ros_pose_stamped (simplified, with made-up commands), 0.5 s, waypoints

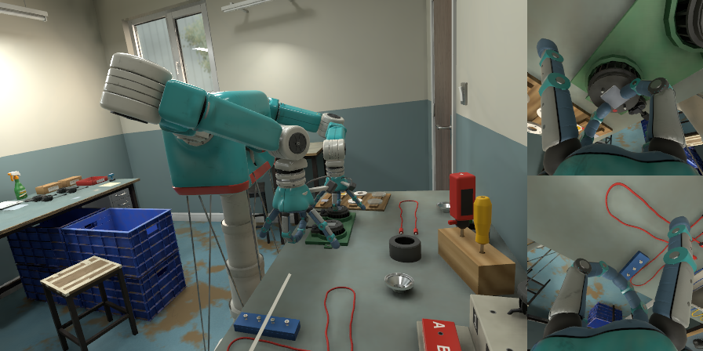R 310 -405 151, -1 -1 -100, -27 -96 1, 0, tips 0 -6 111, 86 0 116, 0 5 110, -86 0 116. L 352 73 49, -4 8 -100, -8 -99 -8, 23, tips 0 18 111, 89 0 115, 0 -18 111, -86 0 116. Base. Camera 462 -1033 453, -31 93 -23, 95 28 -13
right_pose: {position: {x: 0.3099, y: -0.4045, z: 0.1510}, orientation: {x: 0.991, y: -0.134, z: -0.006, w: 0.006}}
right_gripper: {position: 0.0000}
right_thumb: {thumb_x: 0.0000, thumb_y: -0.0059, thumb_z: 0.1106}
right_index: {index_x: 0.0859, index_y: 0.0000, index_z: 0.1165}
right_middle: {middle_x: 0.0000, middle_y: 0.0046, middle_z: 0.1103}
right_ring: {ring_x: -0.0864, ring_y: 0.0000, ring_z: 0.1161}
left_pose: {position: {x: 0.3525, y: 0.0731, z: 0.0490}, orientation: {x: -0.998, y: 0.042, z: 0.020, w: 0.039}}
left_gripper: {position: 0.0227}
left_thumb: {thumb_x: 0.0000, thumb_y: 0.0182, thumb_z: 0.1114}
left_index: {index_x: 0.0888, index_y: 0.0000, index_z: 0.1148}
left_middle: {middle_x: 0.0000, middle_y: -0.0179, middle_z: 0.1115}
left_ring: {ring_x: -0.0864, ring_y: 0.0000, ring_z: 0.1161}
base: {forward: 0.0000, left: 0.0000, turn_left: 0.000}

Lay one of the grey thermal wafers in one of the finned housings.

right_pose: {position: {x: 0.3098, y: -0.4045, z: 0.1510}, orientation: {x: 0.991, y: -0.134, z: -0.006, w: 0.006}}
right_gripper: {position: 0.0006}
right_thumb: {thumb_x: 0.0000, thumb_y: -0.0039, thumb_z: 0.1101}
right_middle: {middle_x: 0.0000, middle_y: 0.0023, middle_z: 0.1090}
right_ring: {ring_x: -0.0858, ring_y: 0.0000, ring_z: 0.1158}
left_pose: {position: {x: 0.3538, y: 0.0716, z: 0.0497}, orientation: {x: -0.998, y: 0.042, z: 0.020, w: 0.039}}
left_gripper: {position: 0.0079}
left_thumb: {thumb_x: 0.0000, thumb_y: 0.0164, thumb_z: 0.1108}
left_index: {index_x: 0.0898, index_y: 0.0000, index_z: 0.1143}
left_middle: {middle_x: 0.0000, middle_y: -0.0157, middle_z: 0.1107}
left_ring: {ring_x: -0.0863, ring_y: 0.0000, ring_z: 0.1161}
